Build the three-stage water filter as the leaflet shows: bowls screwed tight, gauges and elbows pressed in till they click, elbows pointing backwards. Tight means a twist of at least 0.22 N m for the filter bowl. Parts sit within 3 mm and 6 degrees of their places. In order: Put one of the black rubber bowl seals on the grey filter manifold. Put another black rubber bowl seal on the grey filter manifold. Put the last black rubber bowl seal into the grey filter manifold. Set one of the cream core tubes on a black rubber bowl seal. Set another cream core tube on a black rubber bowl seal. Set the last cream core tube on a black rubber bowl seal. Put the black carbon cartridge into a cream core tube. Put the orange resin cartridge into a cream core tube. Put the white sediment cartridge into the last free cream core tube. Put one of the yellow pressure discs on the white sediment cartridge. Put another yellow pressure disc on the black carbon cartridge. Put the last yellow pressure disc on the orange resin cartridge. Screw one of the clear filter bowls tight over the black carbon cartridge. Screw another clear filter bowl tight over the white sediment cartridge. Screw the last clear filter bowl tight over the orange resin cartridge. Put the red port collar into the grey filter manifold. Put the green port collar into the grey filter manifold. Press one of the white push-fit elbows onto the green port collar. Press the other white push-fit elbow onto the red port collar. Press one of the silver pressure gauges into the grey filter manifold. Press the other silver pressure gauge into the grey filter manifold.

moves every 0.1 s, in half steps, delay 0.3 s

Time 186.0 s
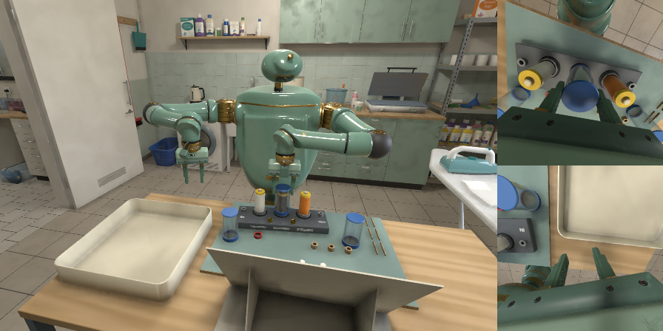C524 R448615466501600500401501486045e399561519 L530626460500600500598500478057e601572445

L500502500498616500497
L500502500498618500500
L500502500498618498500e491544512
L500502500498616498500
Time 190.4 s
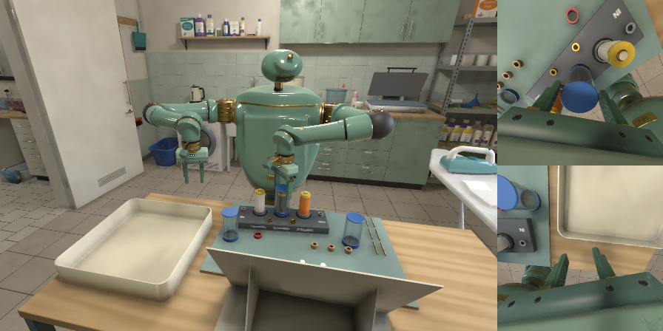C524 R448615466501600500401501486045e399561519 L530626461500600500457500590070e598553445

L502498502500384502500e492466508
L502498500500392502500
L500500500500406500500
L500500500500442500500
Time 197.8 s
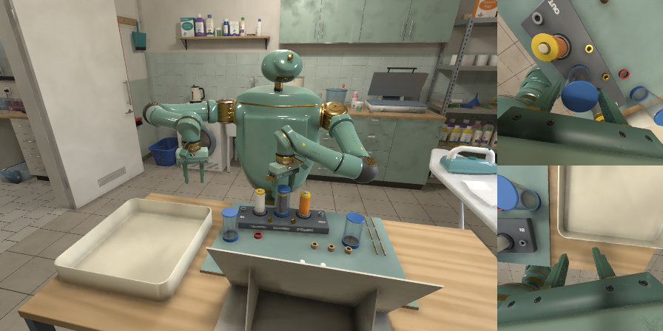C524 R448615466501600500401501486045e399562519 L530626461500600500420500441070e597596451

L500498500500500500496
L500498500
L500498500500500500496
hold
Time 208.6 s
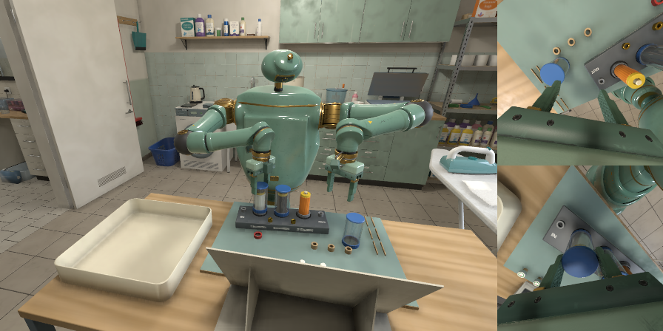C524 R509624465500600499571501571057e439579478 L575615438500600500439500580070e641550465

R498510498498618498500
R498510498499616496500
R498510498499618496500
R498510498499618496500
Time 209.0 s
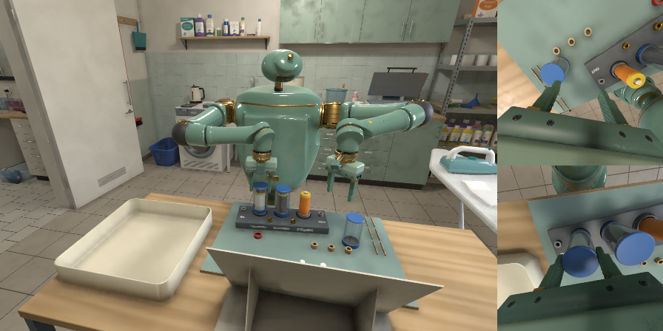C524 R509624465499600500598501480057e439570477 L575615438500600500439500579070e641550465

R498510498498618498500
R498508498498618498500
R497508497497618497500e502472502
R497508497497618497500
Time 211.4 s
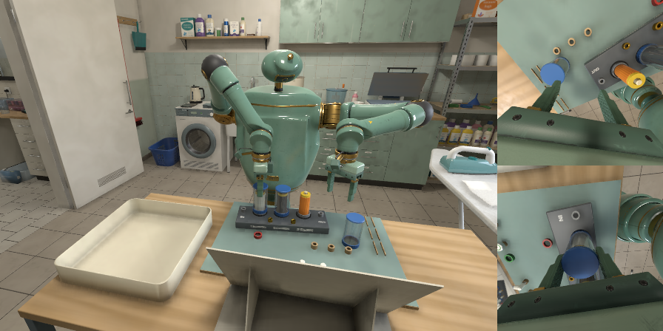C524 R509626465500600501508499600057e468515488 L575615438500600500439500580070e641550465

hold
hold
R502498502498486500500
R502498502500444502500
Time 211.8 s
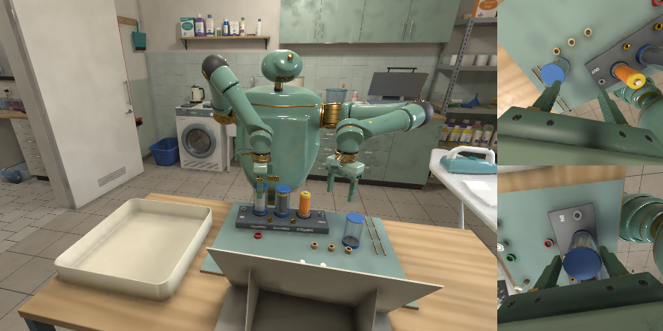C524 R509626465500600500508500600070e468515488 L575615438500600500439500580070e641550465

R502500502502404502500
R500500502502388502500
R500500502500386502500
R500500502499386504500
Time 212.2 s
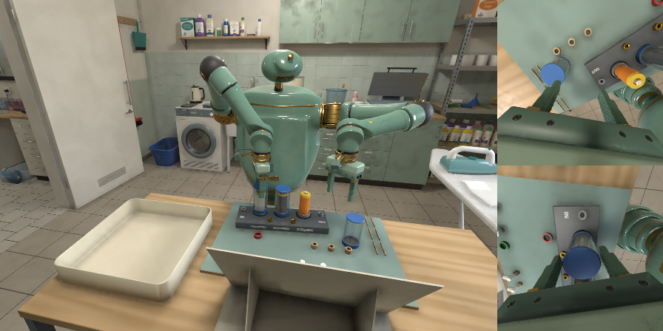C524 R509626465500600500480500598070e467516487 L575615438500600500439500580070e641550465

R500500502501386504500
R500500502501388504500
R500500500502388502500
R502500502502388502500
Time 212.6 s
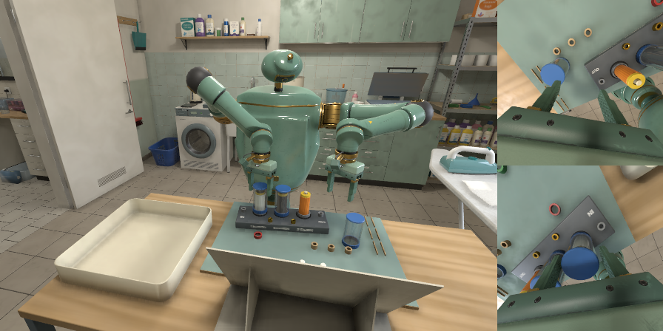C524 R509626465500600499412501548070e455525483 L575615438500600500439500580070e641550465

R502500502501388504500
R502502502501386504500
R500502502502386502500
R500500502502386502500
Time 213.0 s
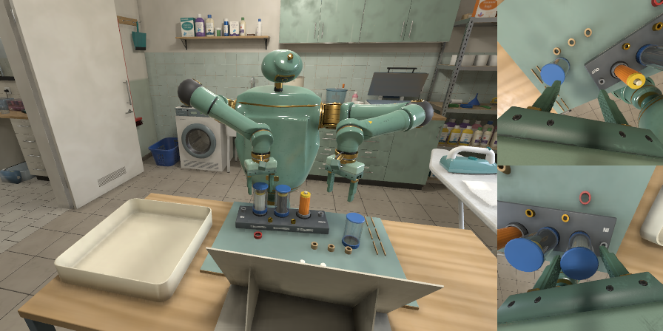C524 R509626465501600500406501465070e447535480 L575615438500600500439500580070e641550465

R500500502500386502500
R500500500500386502500
R500500502501384504500
R500500502501386504500
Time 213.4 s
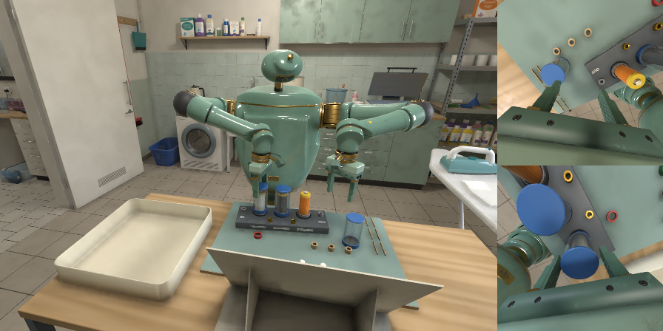C524 R509626465500600501466501406070e443544478 L575615438500600500439500580070e641550465

R500500502500386502500
R500500502500386502500
R500500502502388502500
R500500500501388504500
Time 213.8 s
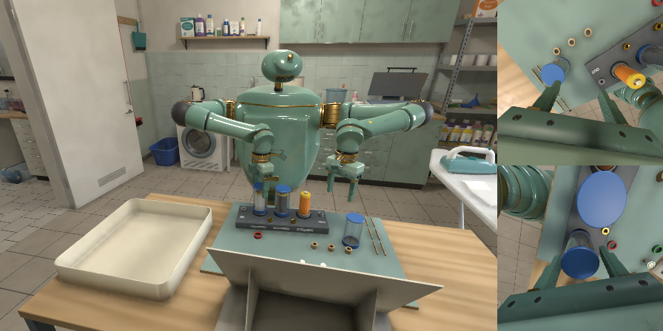C524 R509626465500600501550501413070e440552477 L575615438500600500439500580070e641550465

R500500500500386502500
R502500502500386502500
R502500502502386502500
R502500502502386502500
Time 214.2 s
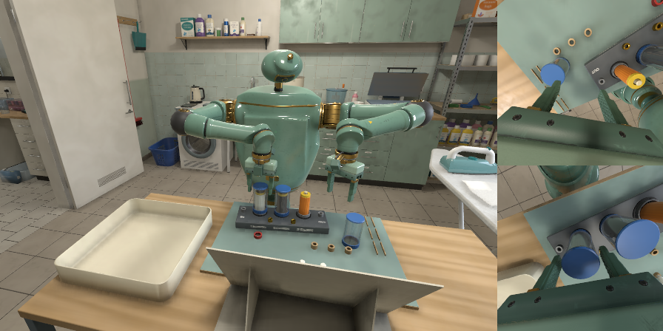C524 R509626465499600500598501481070e439560477 L575615438500600500439500580070e641550465

R500500502502386502500e499546504
R500500502500384502500
R500500502500394502500
R500500500500426502500
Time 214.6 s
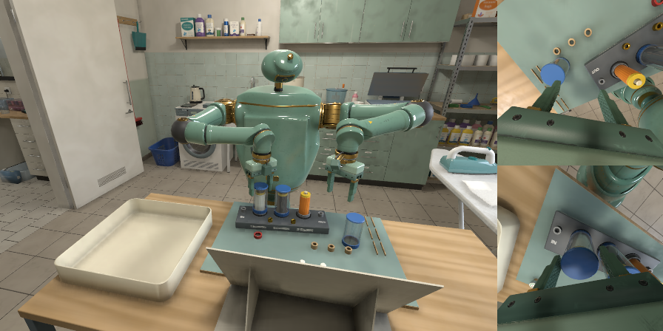C524 R509625465499600500578500562070e438568477 L575615438500600500439500580070e641550465

R502500500502458500500
R502500500500482500500
R500500502
hold
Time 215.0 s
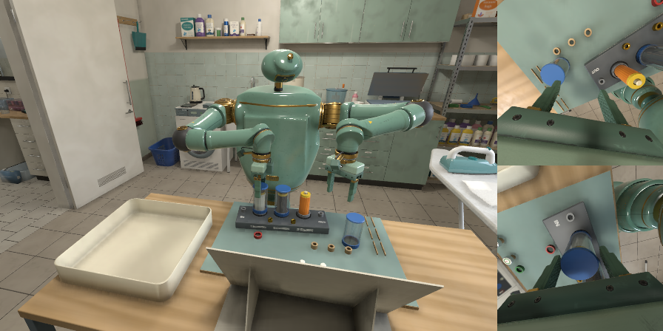C524 R509625465500600499523501597070e438576478 L575615438500600500439500580070e641550465

hold
R500498500500500500497
hold
R500500500500500500497
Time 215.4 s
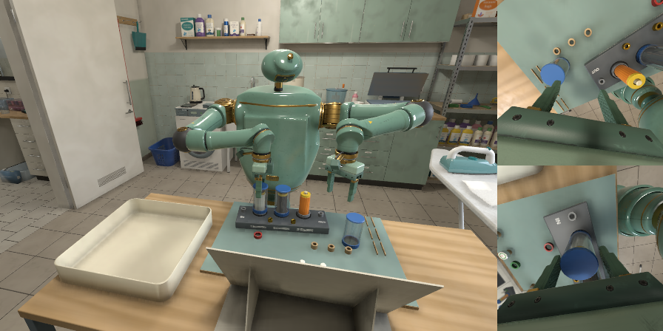C524 R509626465500600499518501598070e438577478 L575615438500600500439500580070e641550465

hold
R502500502500500500497
hold
R500498502500500500497
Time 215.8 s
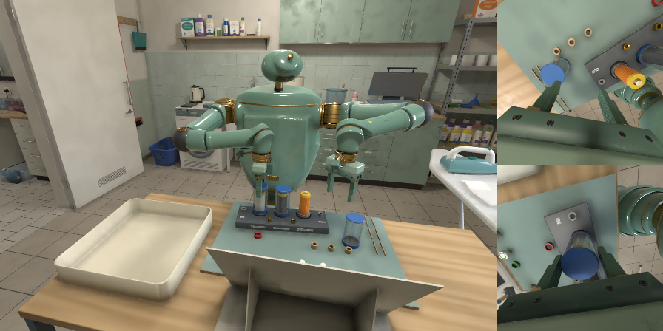C524 R509626465500600499518501598064e438577478 L575615438500600500439500580070e641550465

hold
R499498504500500500497
hold
R501498504500500500497
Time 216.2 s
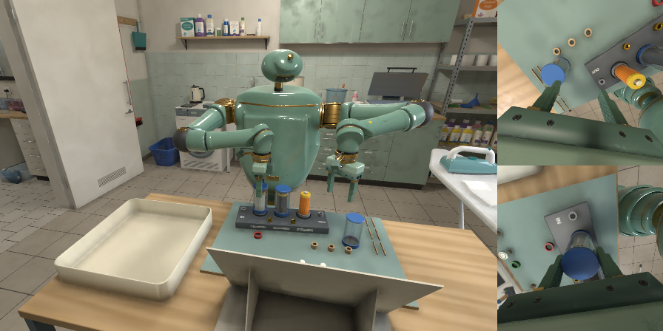C524 R509626465500600499518501598058e439577478 L575615437500600500439500580070e641550465

R501498504500500500497
R501500504500516500497
R499500504500560500500
R500502502498598498500
R500502502498614498500
R500502502498616498500e501466496
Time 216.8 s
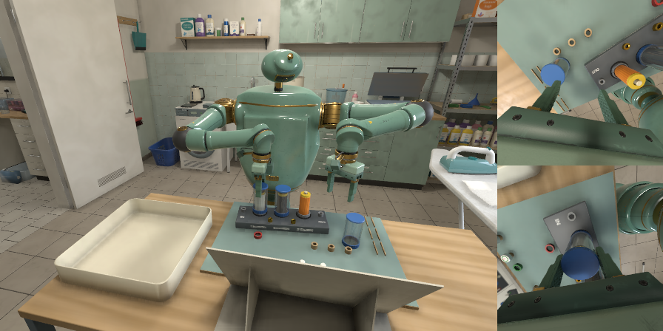C524 R509626465500600499528501596057e439577478 L575615438500600500439500580070e641550465

R500502502498618498500
R500502502498618498500
R500500502498618498500
R500500502498616498500
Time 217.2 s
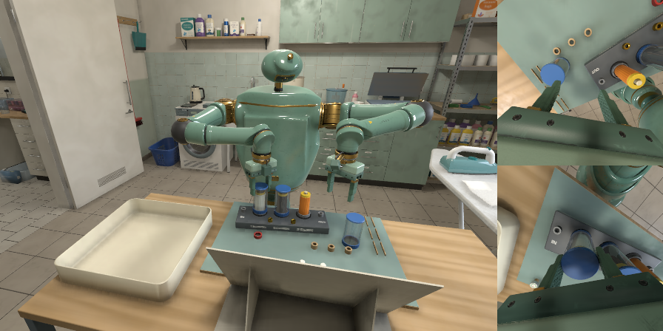C524 R509626465499600500590501543057e438569477 L575615438500600500439500580070e641550465

R500500502498616498497
R500500500499618496500
R500500500499616496500
R500500500497614497500
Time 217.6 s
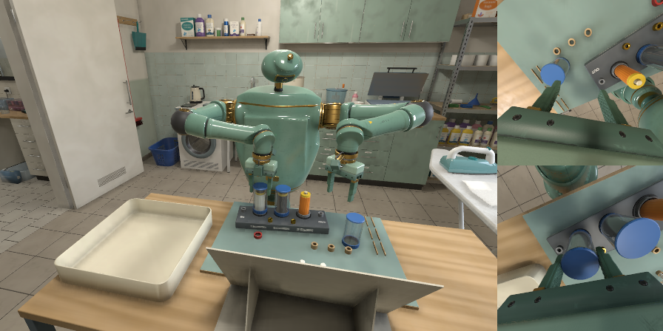C524 R509626465499600500590501457057e439560477 L575615438500600500439500580070e641550465

R498498500497616497500
R498498500497618495500
R498498500497616497500
R498498500497614497500
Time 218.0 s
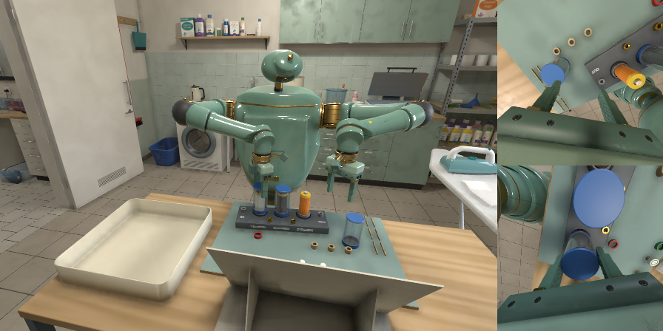C524 R509626465499600501525501403057e441551477 L575615438500600500439500580070e641550465

R498498500497616497500
R498498500498616498500
R498498500498616498500
R498496500498616498500
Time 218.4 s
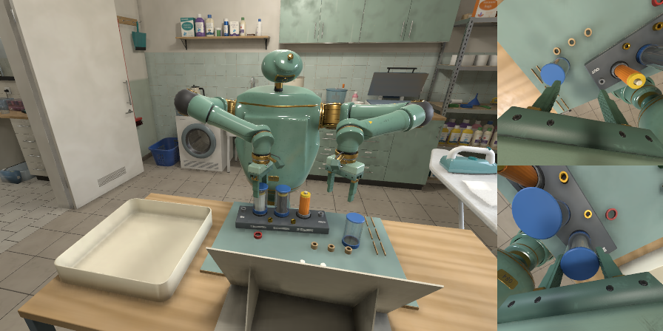C524 R509626465501600501441501419057e444543478 L575615438500600500439500580070e641550465

R498496500498616498500
R498496498497616495500
R498496498497616495500
R498496498499616496500
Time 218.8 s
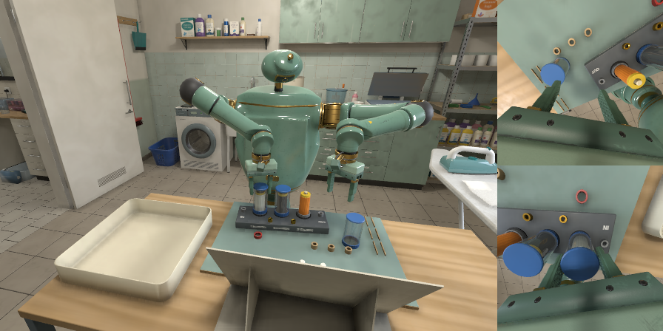C524 R509627465500600501400500494057e449534480 L575615438500600500439500580070e641550465

R500496498499616496500
R500494498497616495500
R498494498497616497500
R500494500497610497500e571452530
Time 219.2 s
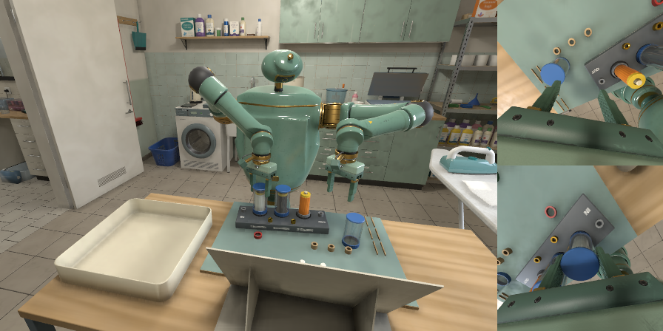C524 R509627465500600501432500573057e457525483 L575615438500600500439500580070e641550465

R500494500497600497500
R500494498496584499500
R499494496496546501500
hold
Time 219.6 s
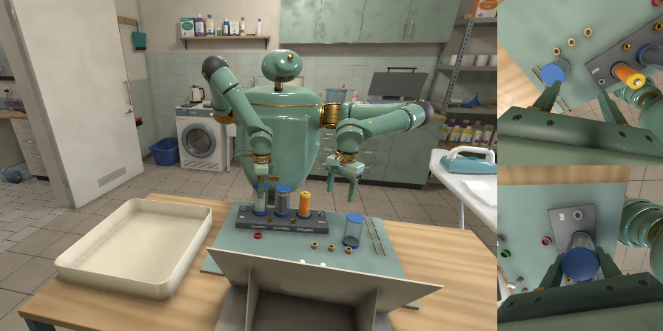C524 R509627465500600501510499599057e469516487 L575615438500600500439500580070e641550465

hold
hold
R499494496498498502513
hold
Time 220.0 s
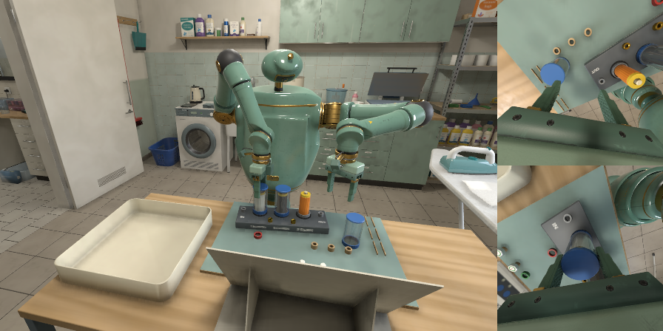C524 R509627465500600500539500592057e481511492 L575615438500600500439500580070e641550465

hold
hold
R501500504500484500500
R501500504500442502500e464510486
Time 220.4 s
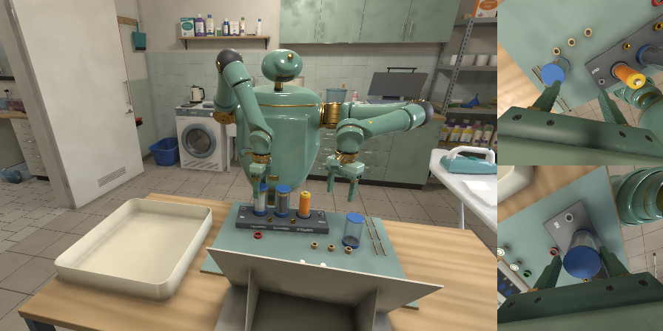C524 R509627465500600500539500592070e481510493 L575615438500600500439500580070e641550465

R501500504502402502500
R500500502502386502500
R500500500501386504500
R500500500499386504500
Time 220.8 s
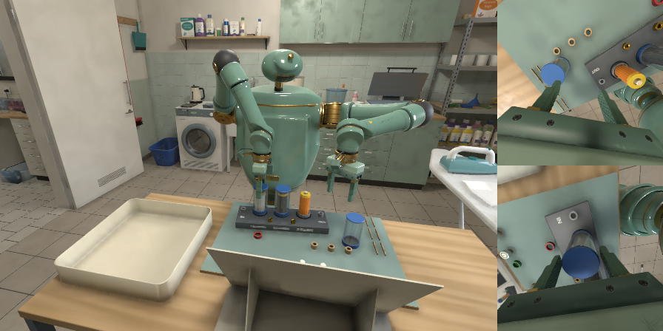C524 R509627465500600499510501599070e478511491 L575615438500600500439500579070e641550465

R500500500502384502500
R500500502502386502500
R500500502501386504500
R500500502501384504500
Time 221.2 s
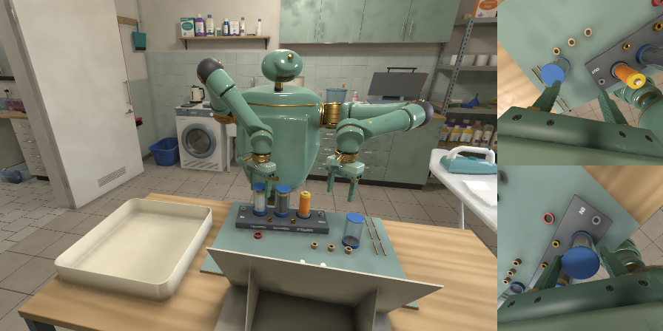C524 R509627465500600499430501571070e464518486 L575615438500600500439500580070e641550465

R500500502502386502500
R500500502502386502500
R500500502499386504500
R502500502499384504500
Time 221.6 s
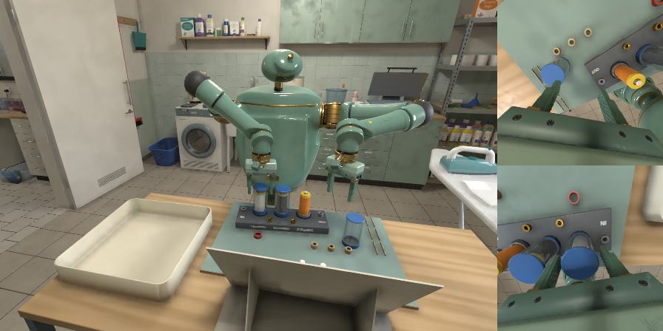C524 R509626465500600500400500491070e453528482 L575615438500600500439500580070e641550465

R502500502502384502500
R500500502502384502500
R500500502501384504500
R500500502501384504500
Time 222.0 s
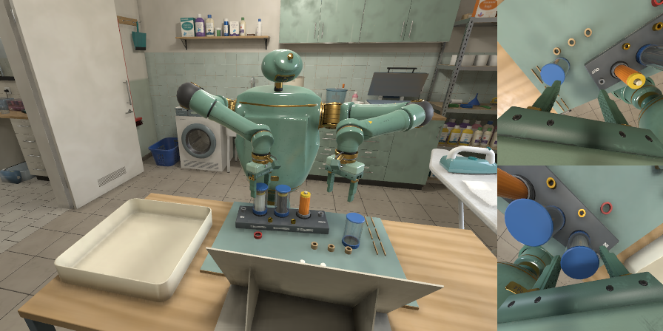C524 R509626465500600500443500418070e446537479 L575615438500600500439500580070e641550465

R502500500502384502500
R500500500500386502500
R500500502500384502500
R500500502499384504500
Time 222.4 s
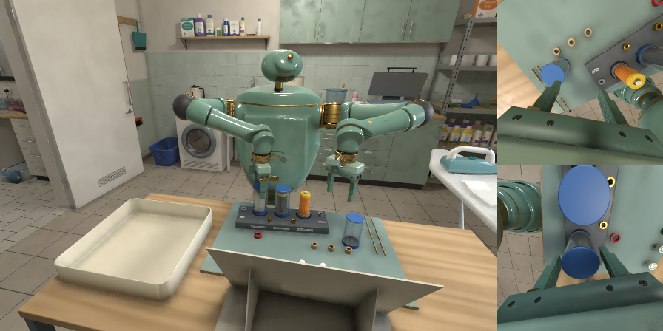C524 R509626465500600501527501404070e442547478 L575615438500600500439500580070e641550465

R500500502501384504500
R502500502502386502500
R500500502502384502500
R500500500500384502500
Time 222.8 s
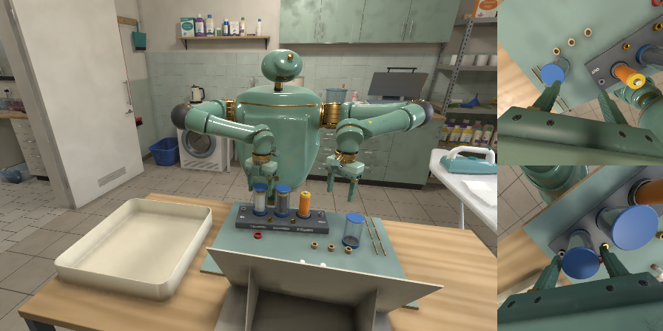C524 R509626465499600500591501459070e440555477 L575615438500600500439500580070e641550465

R500498500500384502500
R500498502502384502500
R502500502502386502500
R502500502500392502500
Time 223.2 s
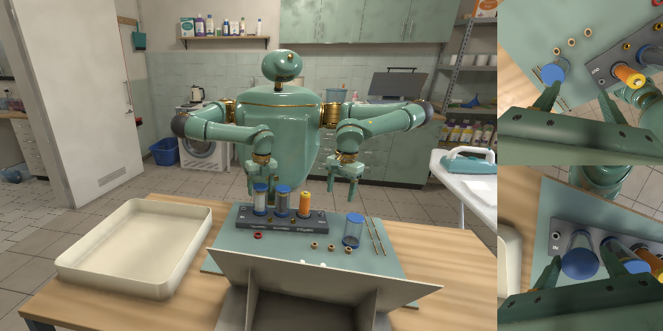C524 R509626465499600500594501534070e439563477 L575615438500600500439500580070e641550465

R500500502500412502500
R500500500500452502500
R500500500500484500500
hold
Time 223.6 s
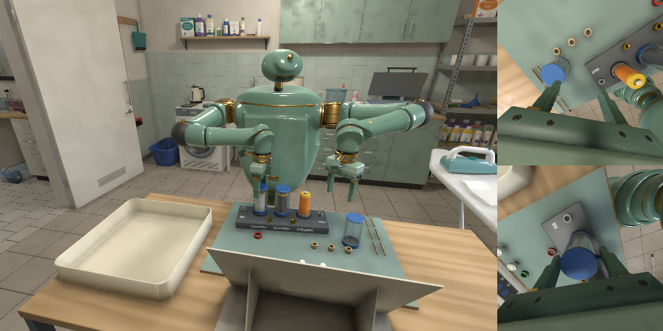C524 R509626465500600499528501596070e438571478 L575615438500600500439500580070e641550465

hold
R500500502500502500497
hold
R500498500500500500497
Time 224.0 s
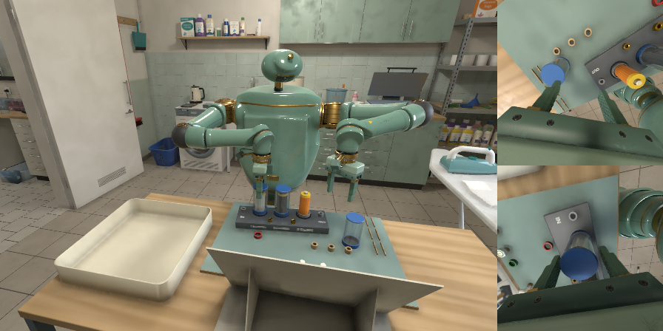C524 R509626465500600499515501599070e438573478 L575615438500600500439500580070e641550465

hold
R502498500500500500497
R502500502e502508500
R500500502500500500497
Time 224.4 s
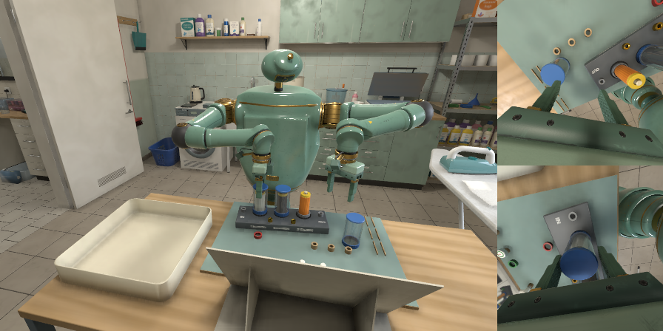C524 R509626465500600499515501599064e438573478 L575615438500600500439500580070e641550465

hold
R501500504500500500497
hold
R501500504500500500497
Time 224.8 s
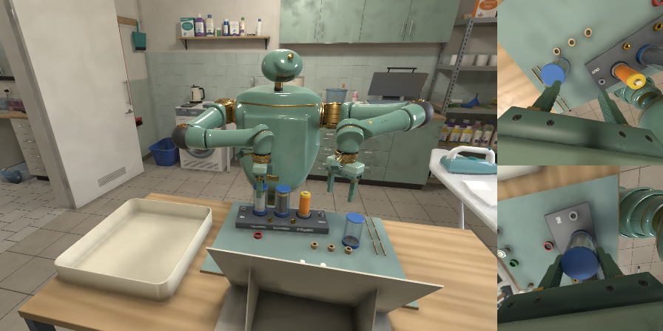C524 R509626465500600499515501599059e438574478 L575615437500600500439500579070e641550465

hold
R501500504500514500497
R501502504500558498500
R501502504500598498497
R499502504500616498500
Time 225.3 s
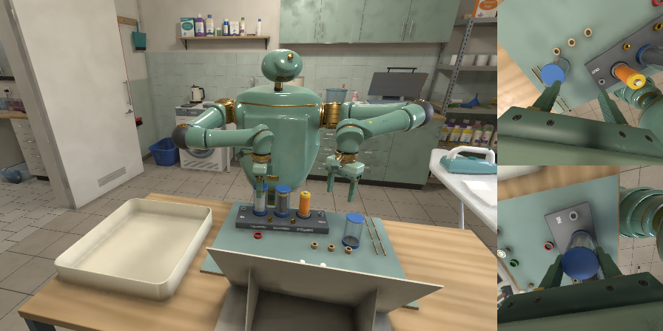C524 R509626465500600499515501599057e438574478 L575615438500600500439500580070e641550465

R499502504498618498500
R499502504498618498500
R499502504498618498500
R499502504500618498500
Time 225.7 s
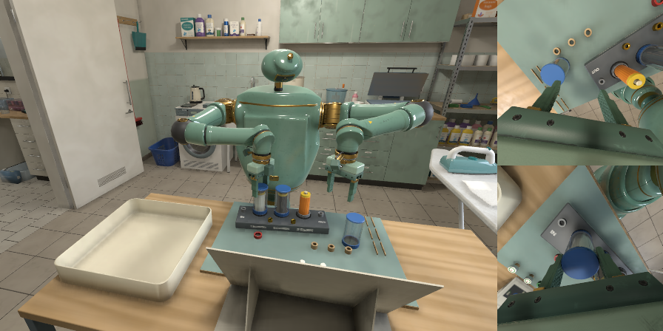C524 R509626465500600500569501572057e438568477 L575615438500600500439500580070e641550465

R499502504501618496500
R500502502499618496500
R500500502499616496500
R500500502499618496500
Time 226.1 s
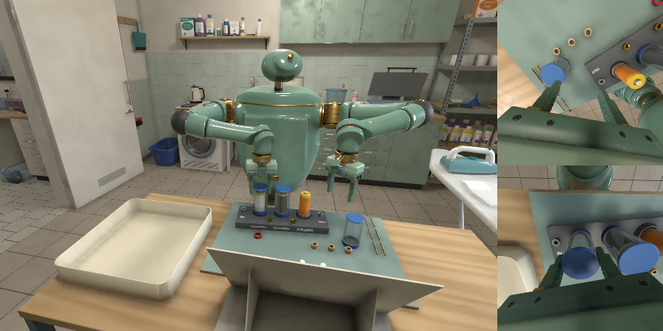C524 R509627465499600500600501493057e439559477 L575615438500600500439500580070e641550465

R500500502499616496500
R500500502497618497500
R498500500497618497500
R498498502497616497500
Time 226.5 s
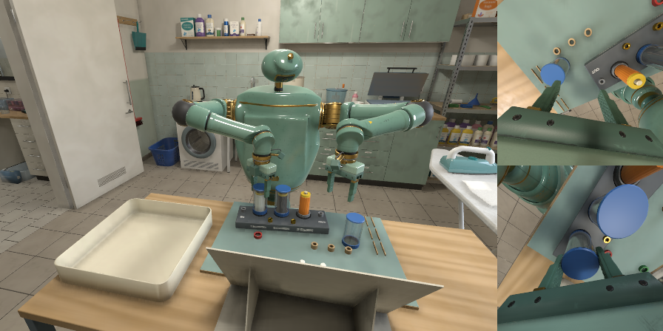C524 R509627465499600501566501425057e441551477 L575615438500600500439500580070e641550465

R498498502497616497500
R498498502498616498500
R498498502498616498500
R498498502498616498500
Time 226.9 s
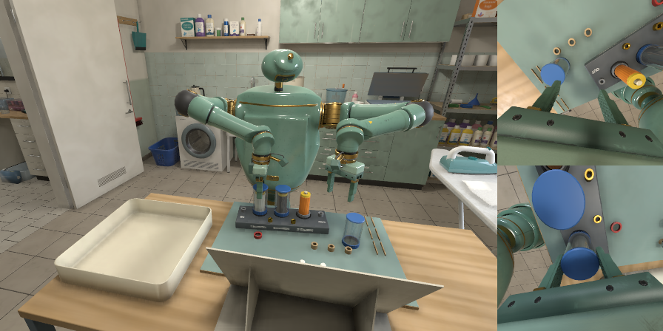C524 R509627465500600501474501404057e445542478 L575615438500600500439500580070e641550465

R498498502499618496497
R500498502499618496500
R500496502499618496500e539450517
R500496500499614496500
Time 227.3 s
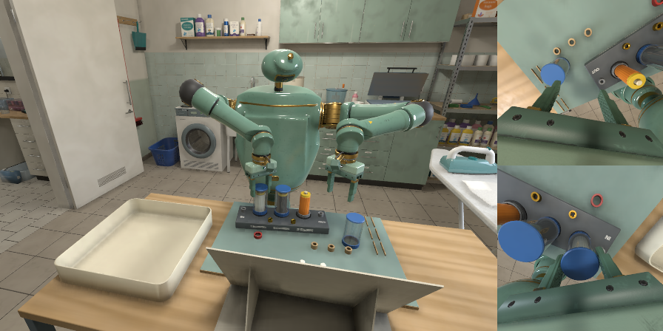C524 R509627465500600501409500458057e450534480 L575615438500600500439500580070e641550465

R500496500497616495500
R500496500497618495500
R500496500499616496500
R500494500499616496500
